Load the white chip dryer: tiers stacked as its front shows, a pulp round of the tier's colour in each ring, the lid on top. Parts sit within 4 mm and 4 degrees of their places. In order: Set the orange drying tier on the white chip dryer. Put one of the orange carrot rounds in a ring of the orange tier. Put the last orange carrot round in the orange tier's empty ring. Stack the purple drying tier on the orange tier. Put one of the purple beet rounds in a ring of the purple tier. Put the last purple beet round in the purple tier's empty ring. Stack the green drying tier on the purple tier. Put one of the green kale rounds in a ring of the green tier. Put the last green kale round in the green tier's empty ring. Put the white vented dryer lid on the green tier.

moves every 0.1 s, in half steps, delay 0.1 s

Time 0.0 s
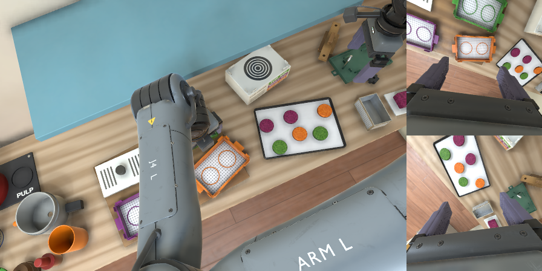C570 R586661352489599497506504600094e672631321 L485666305501599510580493560094e489569230

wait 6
B499501500
B494508500
B486520500
B478532500
B472540500
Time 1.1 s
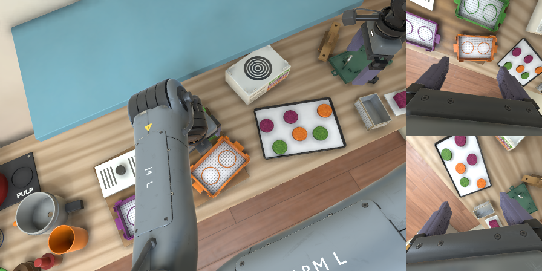C570 R585660349489599497506503600094e669631316 L483667301502599510580493560094e486569226

B469544500
B469544500
B473539500
B479530500
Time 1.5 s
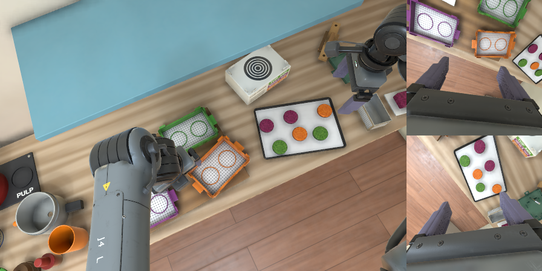C570 R572661329489599497506504600094e657631297 L470666281501599510580493560094e474569206

B487518500
hold
hold
hold
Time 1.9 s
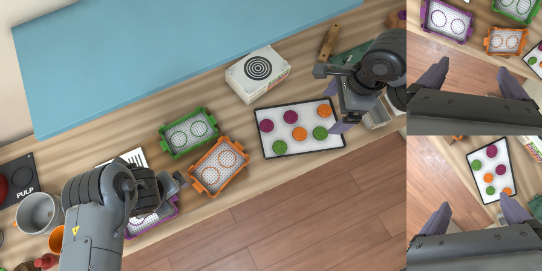C570 R566661319489599497506504600094e651631288 L464666271501599510580493560094e468569197

hold
hold
hold
hold
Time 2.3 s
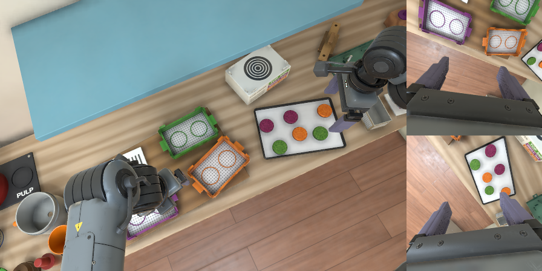C570 R567661320489599497506504600094e652631288 L465666272501599510580493560094e469569197

R500504500 L500504500
R500514500e500514500 L500514500e500514500
R500526500e500528502 L500526500e500526500
R500536500e500538500 L500536500e500536500
